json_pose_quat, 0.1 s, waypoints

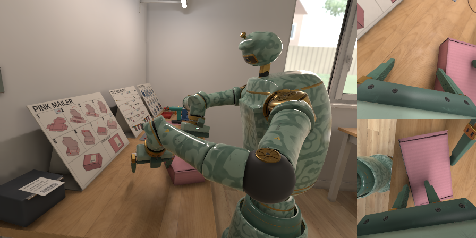R 400 112 62, 8 20 -98, 90 40 16, 40. L 539 220 46, 23 -53 -82, -91 -41 1, 110. Base. Camera 390 821 377, 9 -97 -24, -99 -11 5
{"right": {"position": [0.400, 0.112, 0.062], "rotation": [0.021, -0.539, -0.835, -0.107], "gripper": 0.040}, "left": {"position": [0.539, 0.220, 0.046], "rotation": [0.168, 0.799, -0.519, 0.253], "gripper": 0.110}, "base": [0.000, 0.000, 0.000]}

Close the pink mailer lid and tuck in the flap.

{"right": {"position": [0.401, 0.112, 0.057], "rotation": [0.043, -0.541, -0.837, -0.074]}, "left": {"position": [0.539, 0.221, 0.046], "rotation": [0.167, 0.797, -0.522, 0.253]}}
